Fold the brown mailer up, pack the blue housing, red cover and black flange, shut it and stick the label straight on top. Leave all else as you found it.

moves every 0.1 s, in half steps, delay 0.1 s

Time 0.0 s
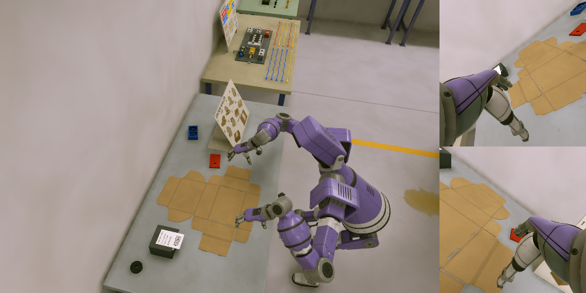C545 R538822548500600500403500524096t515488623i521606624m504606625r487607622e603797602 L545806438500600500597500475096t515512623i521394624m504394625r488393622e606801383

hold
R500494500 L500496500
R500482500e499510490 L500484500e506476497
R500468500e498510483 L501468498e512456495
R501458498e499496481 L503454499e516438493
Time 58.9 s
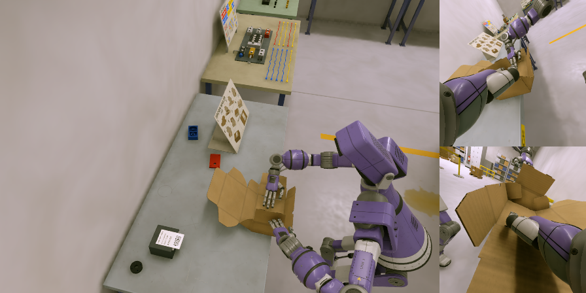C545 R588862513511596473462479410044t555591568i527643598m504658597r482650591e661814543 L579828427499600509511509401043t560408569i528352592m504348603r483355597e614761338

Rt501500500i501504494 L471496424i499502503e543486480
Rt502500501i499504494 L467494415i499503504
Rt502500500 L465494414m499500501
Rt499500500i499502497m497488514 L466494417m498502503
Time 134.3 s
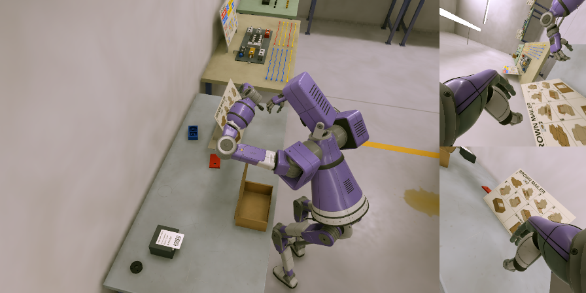C545 R604824666482598502403483480043t515518624i521576625m504576625r487576622e680796616 L540753610457577546462531413044t515483625i521424626m504424625r488424622e516750502

B557484450
B551486454
B545488460
B538490466
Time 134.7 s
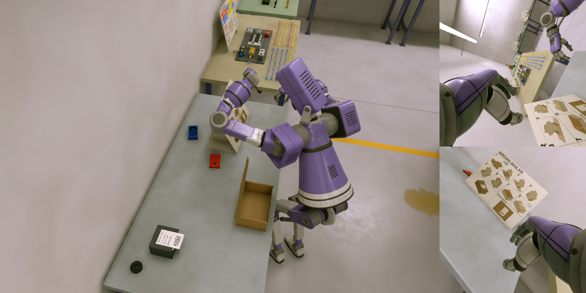C545 R621824694483598504402483495043t515518624i521576625m504576625r487576622e689796633 L549754647464577552449531419044t515483625i521424626m504424625r488424622e509750546

B531492473
B523494479
B514497487
B506499495
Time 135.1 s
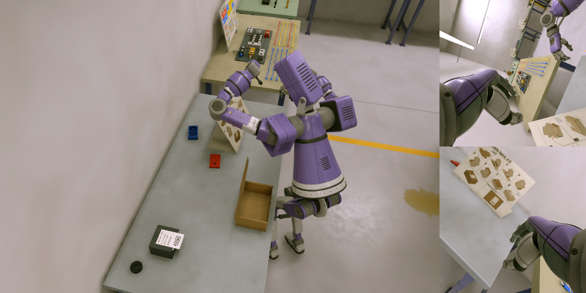C545 R631824707483598505401483503043t515518624i521576625m504576625r487576622e695796642 L556754666468577555443530423044t515483625i521424626m504424625r488424622e507750571

hold
hold
hold
hold
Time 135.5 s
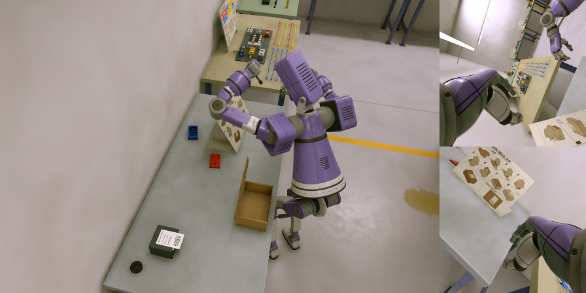C545 R631824707483598506401483503043t515518624i521576625m504576625r487576622e695796643 L556753666468577555443531424044t515483625i521424626m504424625r488424622e507750573

L468522505496494495500
L437542506494490490500
L420550504493488487500
L420546499492488489500
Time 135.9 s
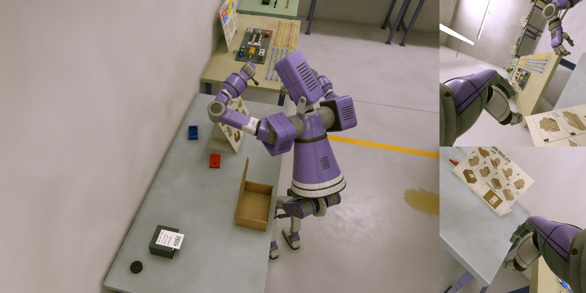C545 R631824707483598506401483503043t515518624i521576625m504576625r487576622e695796643 L547759667469580551448531420044t515483625i521424626m504424625r488424622e506754571

L430536498491490491500
L439530494493492492500
L434528491493490492500
L427532487494490490500e489510462
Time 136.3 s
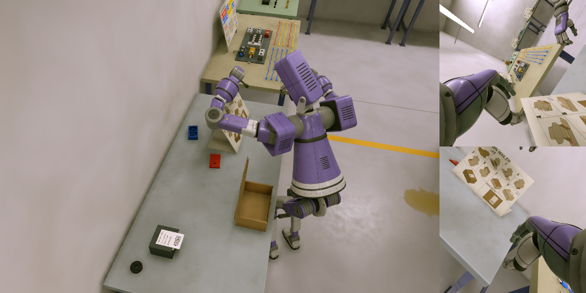C545 R631824707483598506401483503043t515518624i521576625m504576625r487576622e695796643 L532767666472585544457530415044t515483625i521424626m504424625r488424622e503758563

L431530484494490490500e491504463
L436528483493490492500
L435528482493492492500
L429530479493492492500
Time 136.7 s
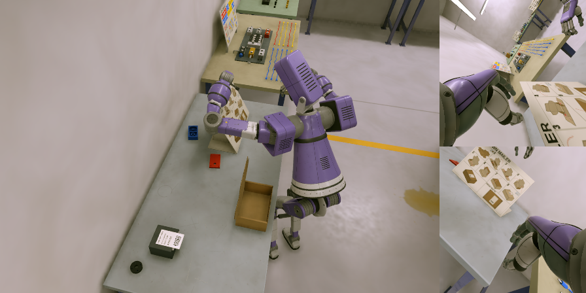C545 R631824707483598506401483503043t515518624i521576625m504576625r487576622e695796643 L517774662475589538465528411044t515483625i521424626m504424625r488424622e501760556

L432530478493490492500
L439530478495490493500
L437532477493492492500
L435536473493492492500
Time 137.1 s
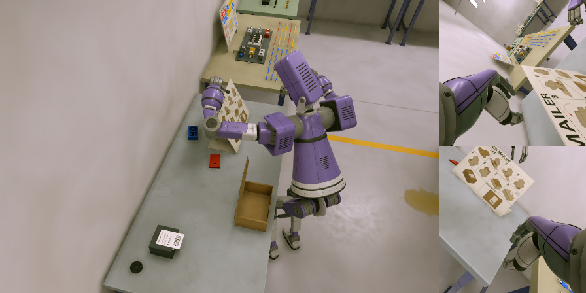C545 R631824707483598506401483503043t515518624i521576625m504576625r487576622e695796643 L503781657479592532473526407044t515483625i521424626m504424625r488424622e500762549

L437538474493490492500
L441538474493490492500
L444542473493492492500
L445546472493492492500e499502486
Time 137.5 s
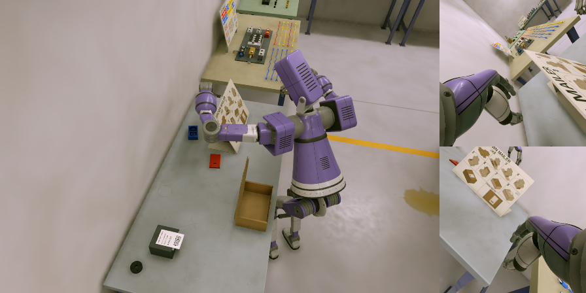C545 R631824707483598506401483503043t515518624i521576625m504576625r487576622e695796643 L490789651483595526481523405044t515483625i521424626m504424625r488424622e499765545

L448550474493490492500
L453550474493490492500
L457558474491492491500
L459560475493492492500
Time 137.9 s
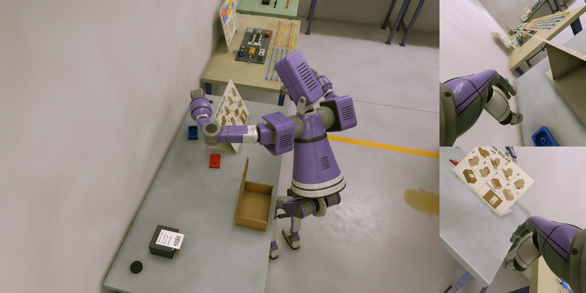C545 R631824707483598506401483503043t515518624i521576625m504576625r487576622e695796643 L479800645488597520489519402044t515483625i521424626m504424625r488424622e499766542

L463564475493490492500
L469566478493490492500
L473578478493490492500
L474594476491490491500
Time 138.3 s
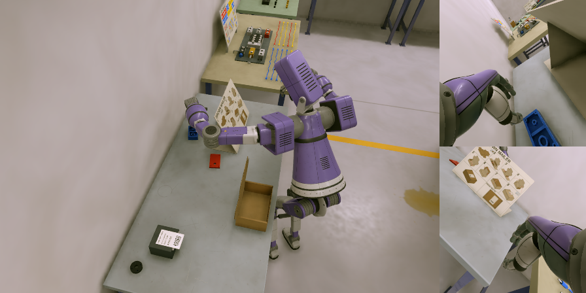C545 R631824707483598506401483503043t515518624i521576625m504576625r487576622e695796643 L471815640494599514497514401044t515483625i521424626m504424625r488424622e500769541

L479590479491492491500
L486576483493492492500e502518513
L491542491e501508507
L497512496
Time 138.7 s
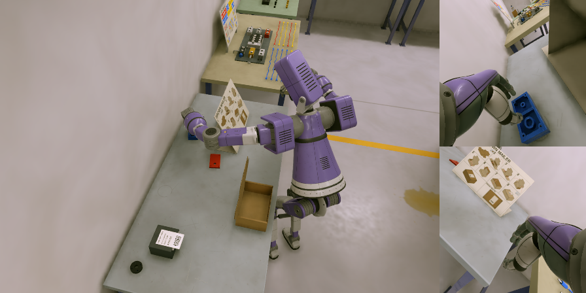C545 R631824707483598506401483503043t515518624i521576625m504576625r487576622e695796643 L468833635500600509504509400044t515483625i521424626m504424625r488424622e500774543

hold
hold
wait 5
Lt500501500i500497500
Lt499514501i500483498m500490500r500496500
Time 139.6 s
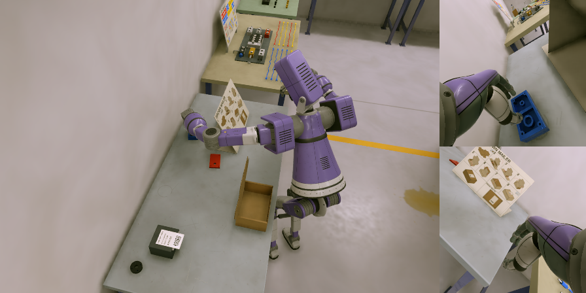C545 R631824707483598506401483503043t515518624i521576625m504576625r487576622e695796643 L468833635499600509504509400044t515483625i521424626m504424625r488424622e500775543

Lt497532497i500467493m500476498r500482499
L501500498t498543488i500460487m500459490r500468495
Lt501538482i500466485m500457483r500460488
Lt501523485i500479488r500465484
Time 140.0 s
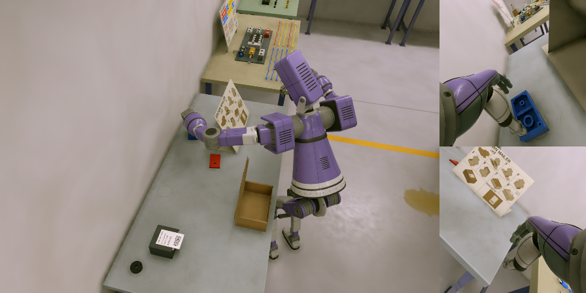C545 R631824707483598506401483503043t515518624i521576625m504576625r487576622e695796643 L468833635499600509504509400096t513513622i521391619m504399623r487405621e500775543

Lt501509491
Lt501503496r500490494
Lr500497498
L499512502t500496504i500506504m500505504r500505504
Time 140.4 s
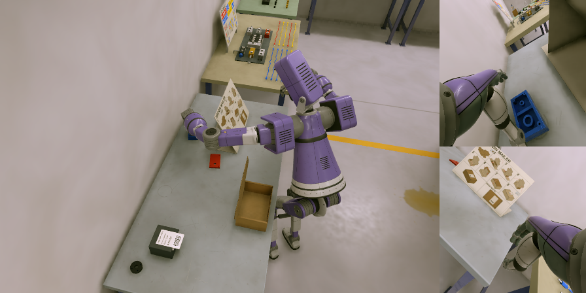C545 R631824707483598506401483503043t515518624i521576625m504576625r487576622e695796643 L468833635499600509504509400096t515536607i521371607m504370608r487370605e500775542

L500534504
L501546507t500496504i500505504m500504504r500505504
L500546504t500497503i500503503m500504504r500504504
L500544500t500497503i500503503m500504504r500503503
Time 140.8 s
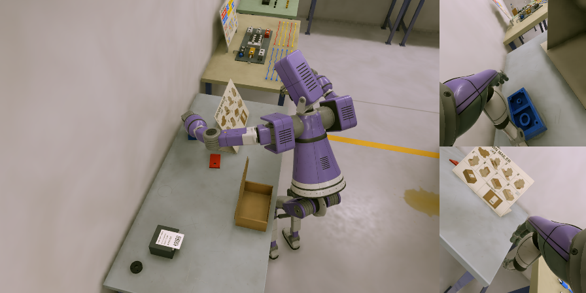C545 R631824707483598506401483503043t515518624i521576625m504576625r487576622e695796643 L468839636500600509504509400096t515532610i521376611m504375612r487375609e501777544

L500542500t500497502m500503502
L500530500t500498501i500501500
L500516500t500491504i500506502m500504501
Lt500499501i500499500m500500501
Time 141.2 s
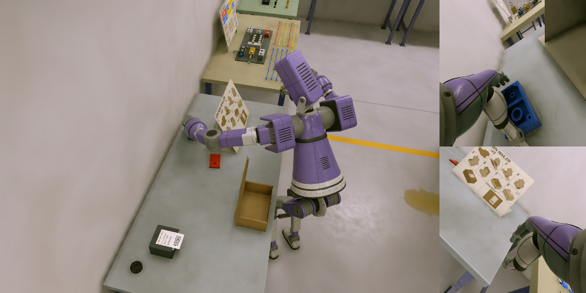C545 R631824707483598506401483503043t515518624i521576625m504576625r487576622e695796643 L468848636500600509504509400096t515529613i521379614m504379616r488378612e502781546

Lt500495503i500503502m500502501
Lt500503498i500498499m500498499
Lt500498502i500503503m500505504r500505504
Lt500497501m500504503
Lt500496502i500504503m500505503r500506504
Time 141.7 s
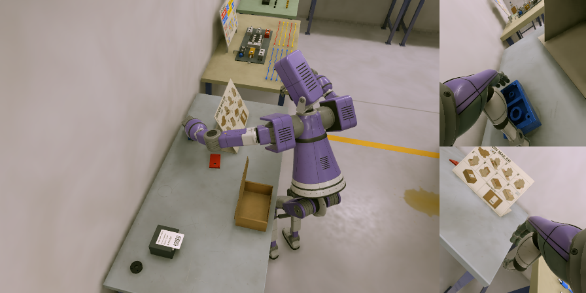C545 R631824707483598506401483503043t515518624i521576625m504576625r487576622e695796643 L468848636499600509504509400096t515525616i521381615m504380617r488379613e502781547

Li500506503m500505503r500506504
Lt500499501i500506503r500506503
Lt500499501i500504503m500504503r500506503
Lt500498502i500503502m500505503r500506503
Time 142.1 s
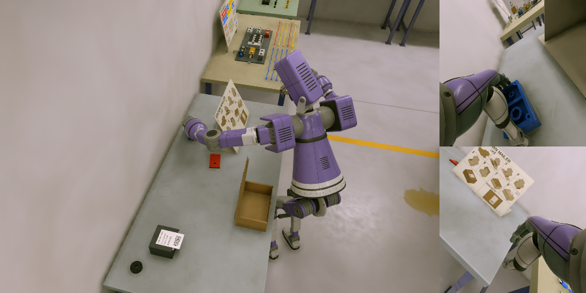C545 R631824707483598506401483503043t515518624i521576625m504576625r487576622e695796643 L468848636499600509504509400096t515521618i521388620m504387622r488387618e502781547

Lt500497502i500504503m500505503
Lt500497502i500505503m500505502r500504501
Lt500494503i500501500m500506501r500505501
Lt500497502r500499500
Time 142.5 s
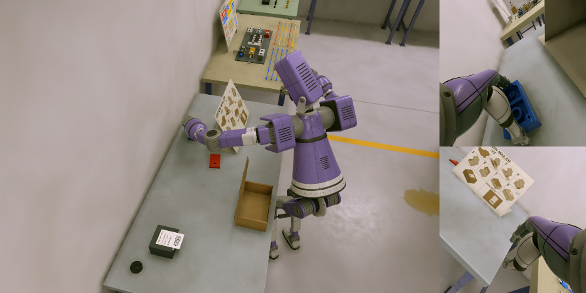C545 R631824707483598506401483503043t515518624i521576625m504576625r487576622e695796643 L468848636499600509504509400096t515518620i521390622m504393625r488393621e502781547

Lt500491503i500507503m500502501r500502501
Lt501474505i499516505m500506501r500505501
Lt501459504i499525506m500512501
Lt501458503i499528506m500514501r500508502
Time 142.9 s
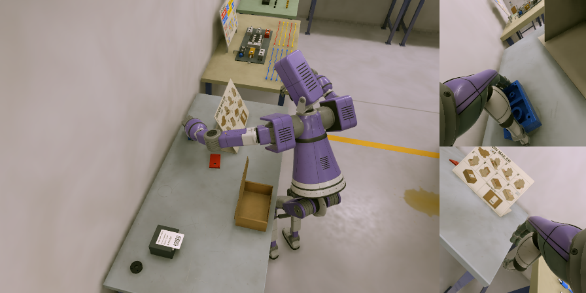C545 R631824707483598506401483503043t515518624i521576625m504576625r487576622e695796643 L468848636499600509504509400096t515516621i521391623m504394625r488393621e502781547

L500504500m500514501r500508502
hold
Lt499461503
hold
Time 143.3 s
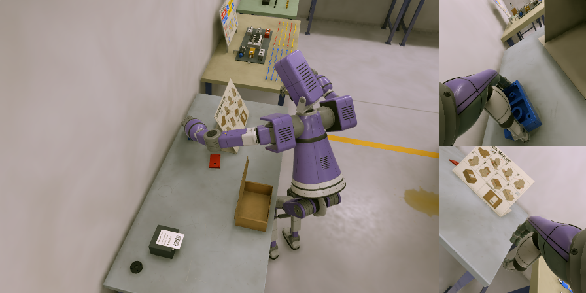C545 R631824707483598506401483503043t515518624i521576625m504576625r487576622e695796643 L468848636500600510504510401096t516514622i521390623m504394625r487393621e502781546

L499492502
L499472502
L503442504
L508418507t497461502m501516501r501507502e491462488
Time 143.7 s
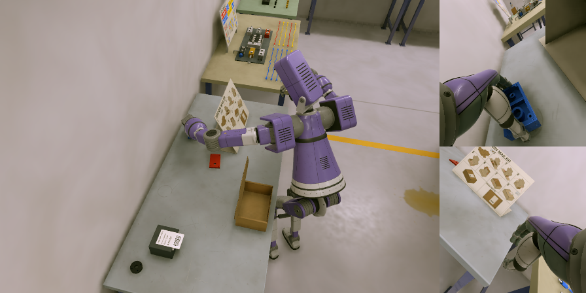C545 R631824707483598505401483503043t515518624i521576625m504576625r487576622e695796643 L468844636500600509504509400096t517513622i521394624m503393626r487393621e502780546

L515404510502504501500t496464501i500509501m502521501r503512503e492458486
L527400522503508502500t502469494i500522492m500525496r501503500e494462490
L536398527504508505500t504470489i500524491m500525496r500501500
L532420520504506505500t501495501i501476496m500498500r499499498
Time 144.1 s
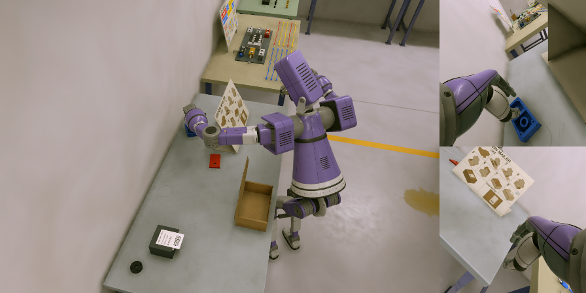C545 R631824707483598505401483503043t515518624i521576625m504576625r487576622e695796643 L472823639498599511500511401022t515465622i520434627m504422624r488402623e500772543

L517460510502504501500t499509504i501467502m500493502r499500499
Li501480500m500498501r499502499
Lt499502502i500499499m500505500r500504500
L500500500500500500500i500503500m500505500r500504500
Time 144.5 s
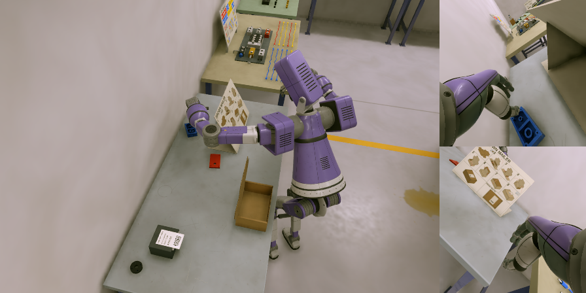C545 R631824707483598506401483503043t515518624i521576625m504576625r487576622e695796643 L475815641497599512498512401035t515467624i521411625m504422625r487403622e500769543

Li500505500m500505500r500504500
Lt500496500i500504500m500505500r500504500
Lt500496500i500504500m500505500r500504500
Lt500496500i500505500m500505500r500504500
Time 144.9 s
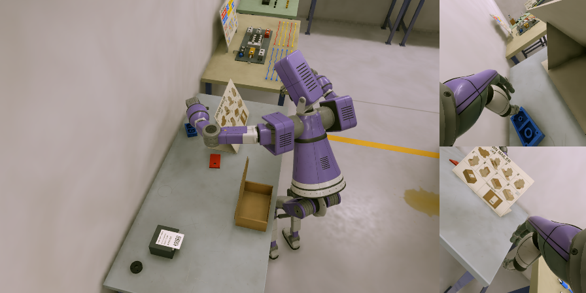C545 R631824707483598506401483503043t515518624i521576625m504576625r487576622e695796643 L475815641497599512498512401026t515463625i521415625m504429625r487408622e500769543

Lt500496500m500505500r500505500
Lt500495500i500505500m500505500r500505500
Li500505500m500505500r500505500
Lt500498499i500505500m500505500r500505500
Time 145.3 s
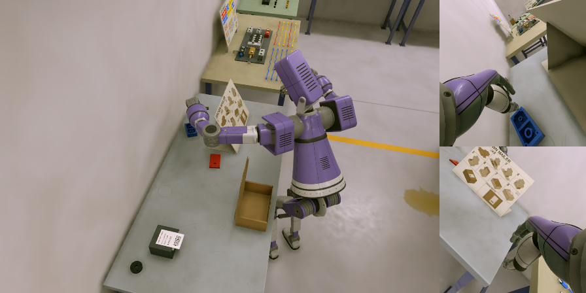C545 R631824707483598506401483503043t515518624i521576625m504576625r487576622e695796643 L475815641497599512498512401015t515458625i521421626m504435625r487414622e500769543

Li500505500m500505500r500505500
Li500505500m500505500r500505500
Li500505500m500505500r500505500
Li500506500m500505500r500505500
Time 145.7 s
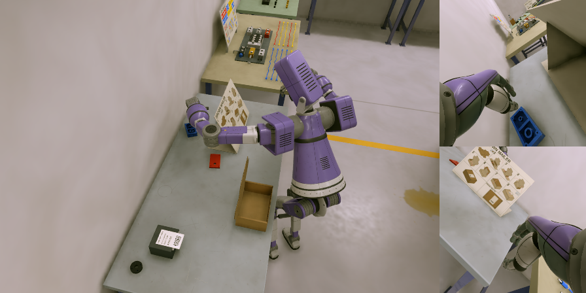C545 R631824707483598506401483503043t515518624i521576625m504576625r487576622e695796643 L475815641497599512498512401007t515457624i521427626m504441625r488420622e500769543

Li500506500m500505500r500505500
Li500506500m500505500r500505500
R500496500 L500496500i500506500m500504500r500505500
R500480500e488496498 L500480500t500502501i500506500r500505500e503512502
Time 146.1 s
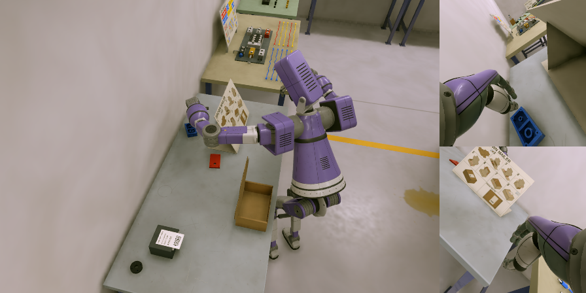C545 R631824707483598506401483503043t515518624i521576625m504576625r487576622e695796643 L475815641497599512498512401001t515457624i521435626m504448626r488427622e500769543

R499462502502500501500e480484496 L499462502502500501500i500506500r500505500e509516505
R499456502e478472495 L498456499t500501500i500506500r500506500e512508507
R500458500e478468495 L500458500i500506500r500506500e515502510
R501474498e481474494 L500474500i500506500r500506500e516506513
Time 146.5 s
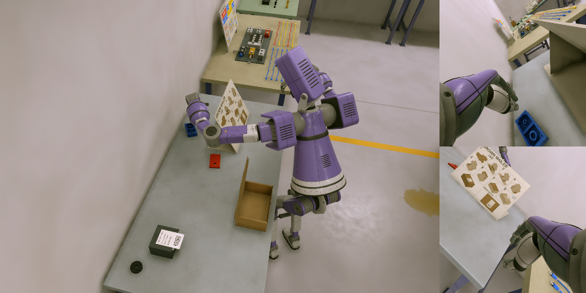C545 R631815707483598507402482503043t515518624i521576625m504576625r487576622e692792643 L475806641497599513498513401000t515459625i521442626m504449626r488434622e501771543

R500490500498500499500e484488496 L500490500498500499500i500506500r500506500e515520515
R501504498e492502498 L500504500t502485494i499509496m500505497r500509500e509522512
Lt504470486i499516492m501509495r500511500
Lt505463480i499519489m501511494
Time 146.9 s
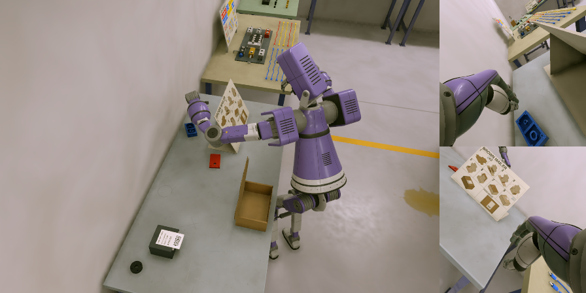C545 R631814707483598505402483503043t515518624i521576625m504576625r487576622e688790641 L475805641498599512498512401000t515456624i521448625m504451625r487443622e504774546

Lt504474487i498515493m500507496
L500500500t502483491i498511495m499505497
L493528487503498502500t501490494i499508496m499502498r500498500
L483562472507494504500t500506499i499499499m499493501r500492500
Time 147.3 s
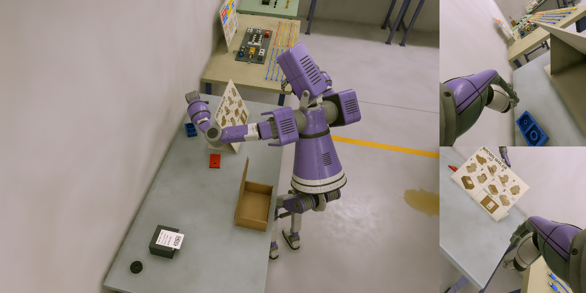C545 R631814707483598505402483503043t515518624i521576625m504576625r487576622e689790642 L475805641497599513498513401000t515451622i523446626m504451624r488449622e504774546

L476586461510492503500t499519502i500490501m499486502r500489500
L475594459510492503500t499520502i500489501m499490501r500492499
L476594461510492503500m500491501r500493500
L479586468508492502500i499497500m501496500
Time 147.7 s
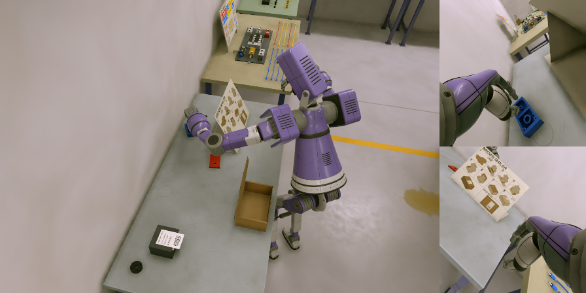C545 R631813707483598506402483503043t515518624i521576625m504576625r487576622e689790642 L470824633494598519503519402016t514469623i523436626m503439625r488439621e505779536

L487574479505494503500t501501501
L495562488
L497546496
L498536499
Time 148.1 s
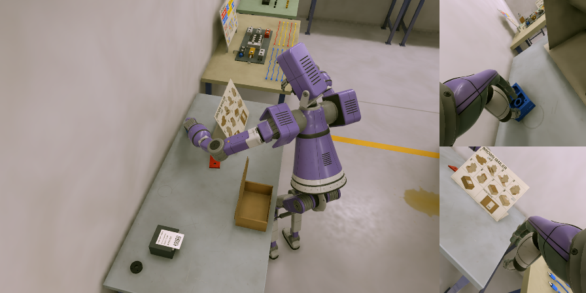C545 R631813707483598506402483503043t515518624i521576625m504576625r487576622e689790642 L467839629492597522506522403022t515472624i522435626m504436626r488435622e508785533

L500528500t500499500i499501499
L502524501
L500514500
hold
